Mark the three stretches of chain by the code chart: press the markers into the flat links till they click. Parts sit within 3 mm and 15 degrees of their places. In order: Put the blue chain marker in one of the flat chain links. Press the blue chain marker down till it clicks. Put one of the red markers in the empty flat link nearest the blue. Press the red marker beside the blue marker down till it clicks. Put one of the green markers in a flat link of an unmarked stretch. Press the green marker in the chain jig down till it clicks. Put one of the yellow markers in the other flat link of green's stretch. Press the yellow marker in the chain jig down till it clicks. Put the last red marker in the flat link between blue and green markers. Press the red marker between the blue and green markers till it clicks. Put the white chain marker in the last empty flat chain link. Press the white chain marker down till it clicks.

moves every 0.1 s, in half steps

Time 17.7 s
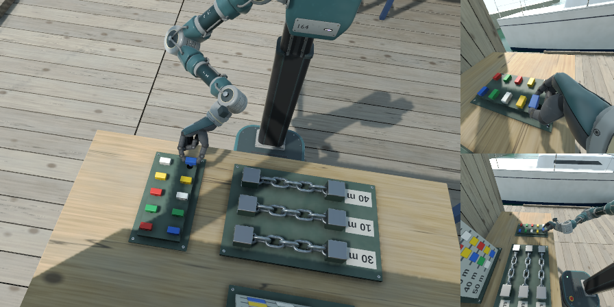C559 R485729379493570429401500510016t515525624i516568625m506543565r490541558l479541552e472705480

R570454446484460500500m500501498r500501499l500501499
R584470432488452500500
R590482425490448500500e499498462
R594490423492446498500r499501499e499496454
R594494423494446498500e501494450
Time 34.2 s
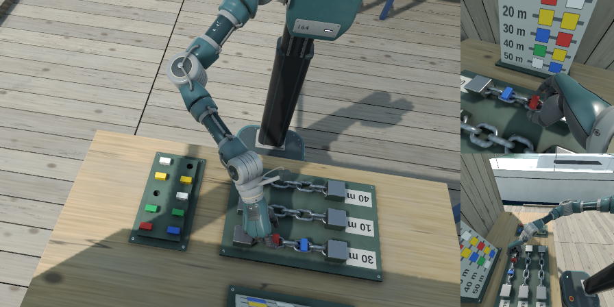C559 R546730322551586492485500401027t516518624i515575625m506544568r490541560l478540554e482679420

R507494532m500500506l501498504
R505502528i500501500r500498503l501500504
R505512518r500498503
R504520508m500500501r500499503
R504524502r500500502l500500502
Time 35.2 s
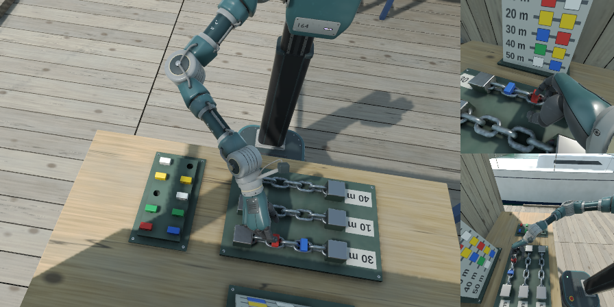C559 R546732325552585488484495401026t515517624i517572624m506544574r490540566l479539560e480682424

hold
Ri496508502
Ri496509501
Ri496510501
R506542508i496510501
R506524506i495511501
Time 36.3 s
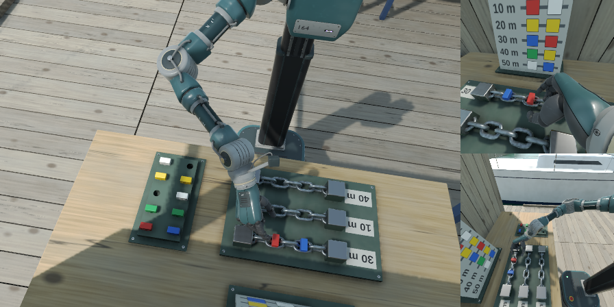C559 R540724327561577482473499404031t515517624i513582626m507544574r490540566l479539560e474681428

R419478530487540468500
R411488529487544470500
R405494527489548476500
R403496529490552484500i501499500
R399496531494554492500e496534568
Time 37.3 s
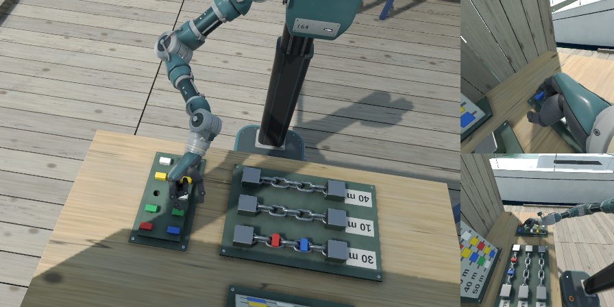C559 R487721339530559425407500463029t515516624i515577625m507544574r490540566l479539560e467697462

R395510525510558502500e510510492
R399514525514556502500e511508482
R415526521516548500500e515510474
R435540516518540501500e519512471
R462542509516526500500
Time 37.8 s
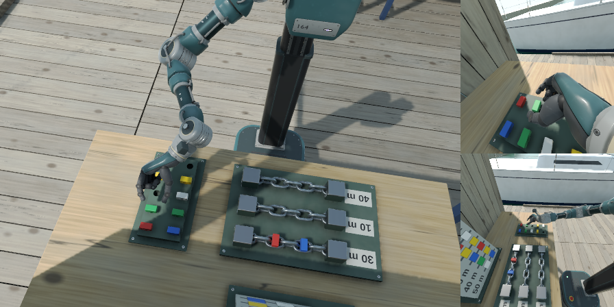C559 R459728345493569428401500511029t515516624i515577625m507544574r490540566l479539560e470699458

R482536503512514500500
R494520502506506500500
hold
hold
hold
hold
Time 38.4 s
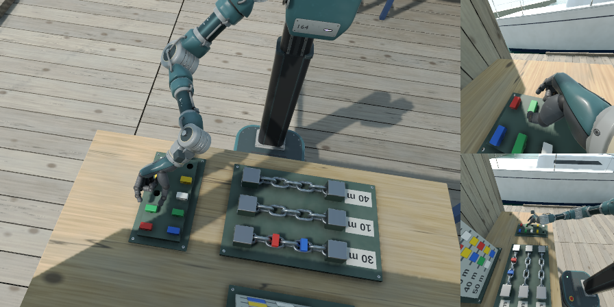C559 R457732345490572431401500515029t515516624i515577625m507544574r490540566l479539560e472701456

R502510496
R502520492
R502524492
R500520496t500502500i500498500
R502518498t500508500i500492500
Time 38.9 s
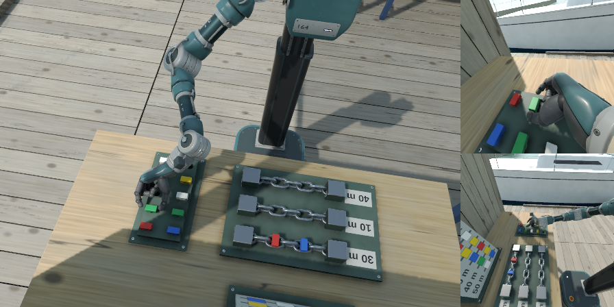C559 R457737343490572431401500514027t515517624i515576625m507544574r490540566l479539560e474702455

R502514500t500501500i500499500
R502508502t500507499i500493499m500500499r500500499l500500499
Rt500502500i500497500m500500501r500500501
Rt500503500i500496500
Rt500499500i500501500r500500501
Rt500506499i500494499m500500499r500500499
Rt501513497i502487497m500500497r500500497l501500497
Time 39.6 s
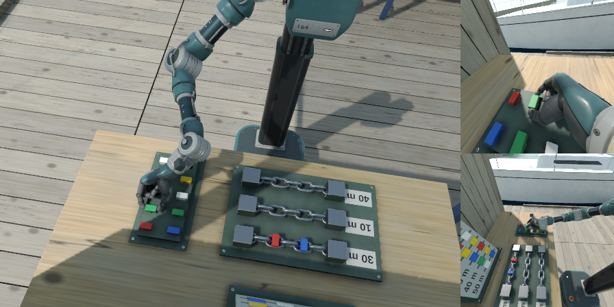C559 R457739343490572431401500514018t515523624i515569625m507543574r490540566l478539559e475703455

Rt501518496i502482495
Rm500500497r500500497
Rt501517496i502483495m500500497r500500497l501501498
Rm500500497r500500497l501501498
R502494502m500500497r500500497l500500498
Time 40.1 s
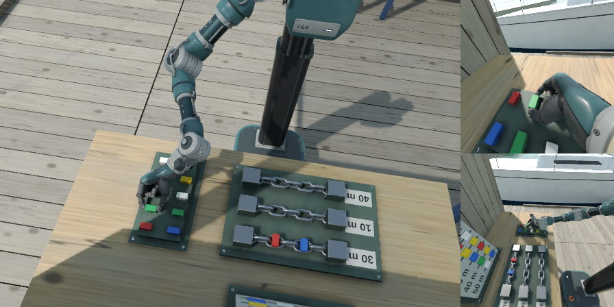C559 R457739343490572431401500514016t515524624i515568625m507544569r490540561l479540555e475703455

R504478502m500500497r500500497l500500498
R506458502e486486500
R520440505494494502500m500500497r500501497l500501498e480482509
R540436509488484502500
R572444516486470500500
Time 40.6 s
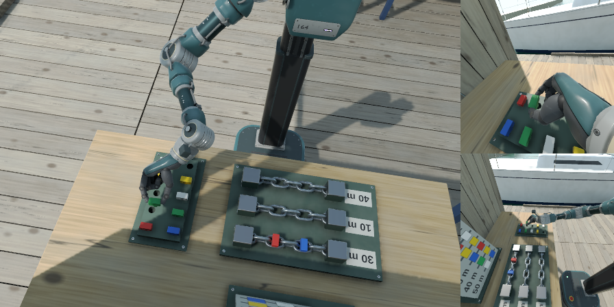C559 R463726344495568427400500506016t515525624i515568625m507544565r490541557l479541552e471700457

R601458521486458500500t502517496m500501498r500501499l500501499
R619474522486452500500e479490545
R625486522488448498500e481488539
R627492522492448498500m500501499r499501499e485488530
R629494520498448500500e488488516
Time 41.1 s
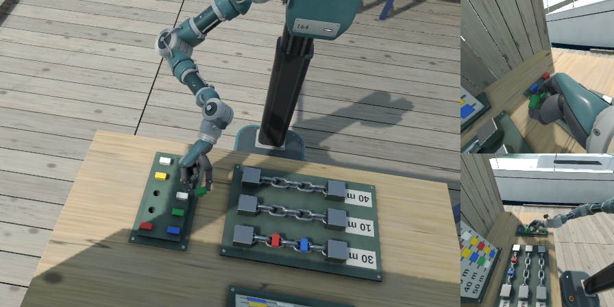C559 R496721350530561426407500462017t515525624i515568625m507545563r490542556l478542551e466698468

R629498520500446502500e492490504
R630500518500446500500e494492496
R628500518502448500500e498494486
R630500518502448500500e501496474
R630502518502448502500e505498466
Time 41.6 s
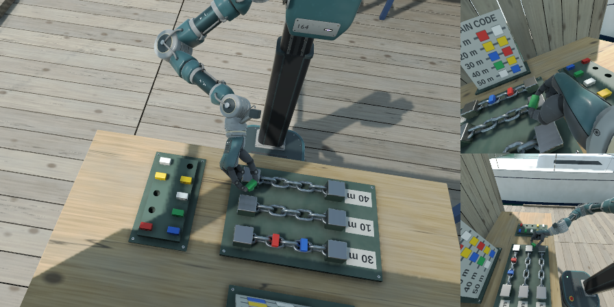C559 R532721356560562449436500424017t515525624i515568625m507545562r490542556l478542551e466697465

R630504518502448504500e511498456
R632506518504448506500e518500445
R630512516504450506500e522500437
R618518516504456508500e526498435
R600522513504462510500e528498441
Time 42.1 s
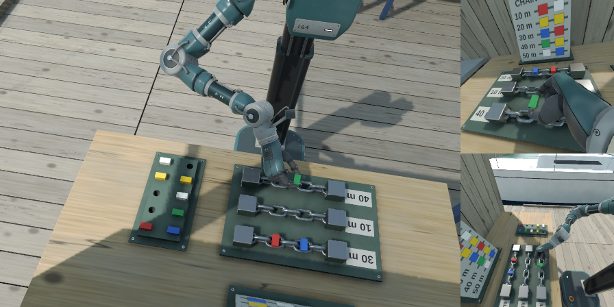C559 R565724362572567481474500403017t515525624i515568625m507545562r490542556l478542551e472698450

R568520508504472512500
R538518505504482512500
R516510504502492508500
R506502502
hold
hold
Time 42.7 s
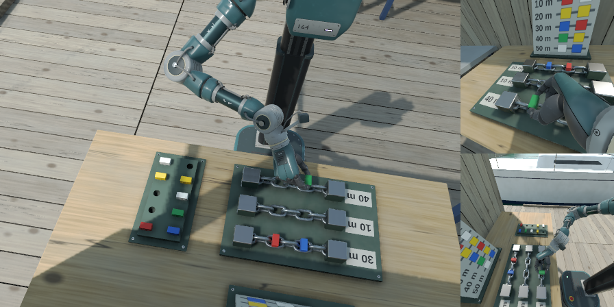C559 R572728363569572490486500401017t515525624i515568625m507545562r490542556l478542551e476697442

hold
R502506502
R502514502
R502518502
R502518502500498500500
R502516502
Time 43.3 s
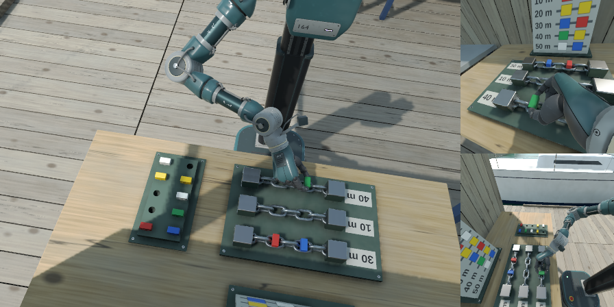C559 R572731363569572490486500401017t515525624i515568625m507545562r490542556l478542551e476698443

R502514502
R502512502
R502510502
R502506502
hold
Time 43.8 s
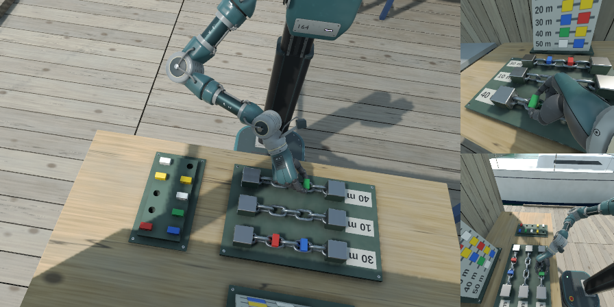C559 R572734363569572491486500401017t516525624i515568625m507545562r490542556l478542551e477699444

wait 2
R502500502t500509498i501491498
R502502502t500499500i500499500
Ri500501500
Rt500499500i500502500
R502498502t500498500i500502500
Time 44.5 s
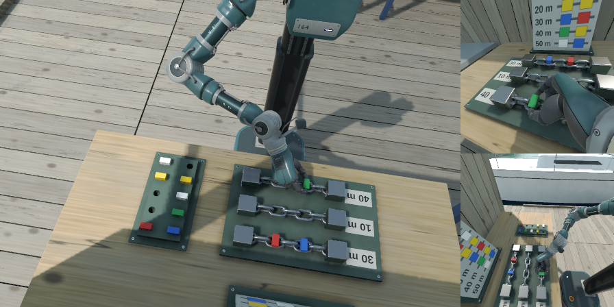C559 R572735364569572491486500401020t516523624i515571625m507545562r490542556l478542551e477700444

R502494502t500497500i500502500
R504482504t500494500i500505500m500499504r500500503l500499501
R504474508m500498507r500499504l501498505
R505476518t499497500i500504500m500498507r501497505l500499504
R509482528m500499507r500499506l500499503
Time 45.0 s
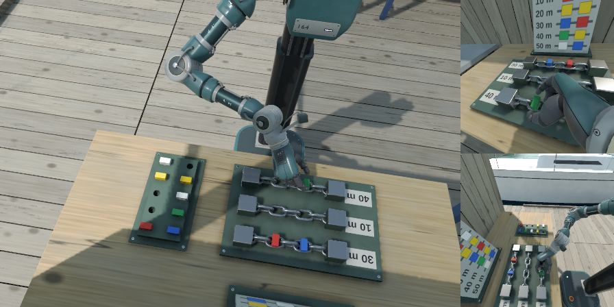C559 R573730366569572491486500401027t515517624i515576625m507543570r490540561l478540555e476699444

R509494532l500500502
R507504528m499501503r500501503e494502514
R506512516m499501502r500500502l500500502e498502510
R504520506e502506508
R502526502m500500501r500500501l500500502e502508506
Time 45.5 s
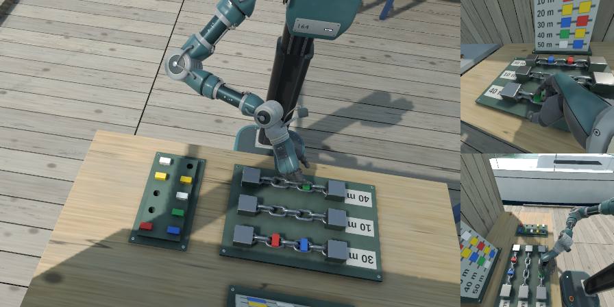C559 R574731370569572490486499401028t515517624i516576625m506544574r490540565l478540558e476700447

R502532504e502508506
R502540504i498501501l501500501e504508506
R504544504
R506544506l501499501
Ri496503501
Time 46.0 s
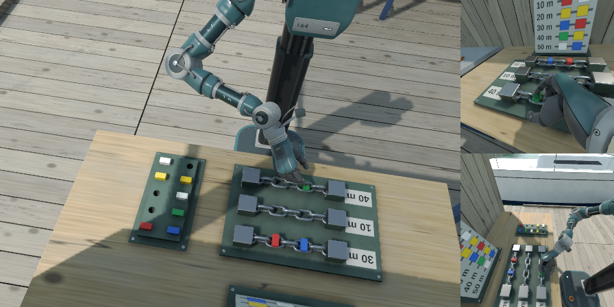C559 R573732370570570487486495401028t515517624i519575625m506544574r490540566l479539559e476701449

Ri495503501
Ri495503501
Ri494504501
hold
R508538502i493504501
R508520502
R504498502514500502500i492505501
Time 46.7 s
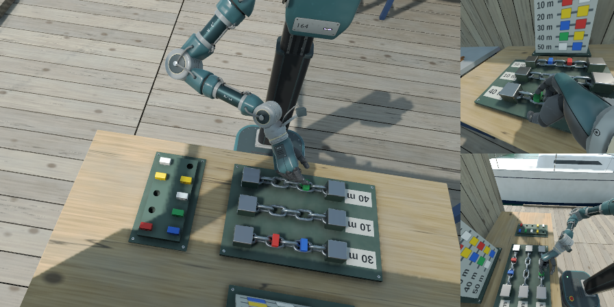C559 R573731371569571487486496401028t515517624i515576626m506544574r490540566l479539560e476701449

R492476502510506496500i492504500
R472458501504514490500
R440452506498528488500i499499499e471486543
R412462509496542490500i501497499e468492565
R400476509496552492500i502497499e476500573
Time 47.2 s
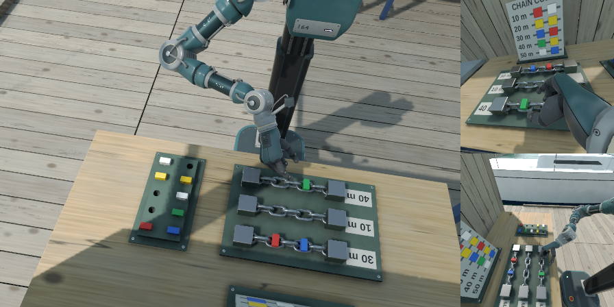C559 R558722370570565471462499408029t515517624i513578626m506544574r490540566l479539560e470699457

R396486505498556492500
R394492503498556496500i501499500
R390496503498556498500
R390498503498558500500e495500540
R390500503500558502500e497500528
